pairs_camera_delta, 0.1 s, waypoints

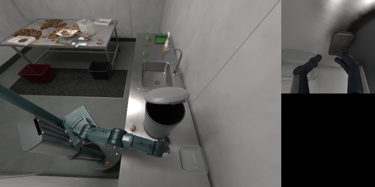R 193 384 753, 42 34 84, -40 -76 51, 30, tips 0 -23 122, 10 22 123, -10 22 123. Camera 1824, 0 -58 -82

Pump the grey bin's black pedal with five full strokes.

position x=+0 y=+1 z=+3 rotation rx=+0.0 ry=-0.7 rz=+0.0 grip=+1 thumb thumb_x=+0 thumb_y=+0 thumb_z=+0 index index_x=+0 index_y=+1 index_z=+0 middle middle_x=+0 middle_y=+1 middle_z=+0
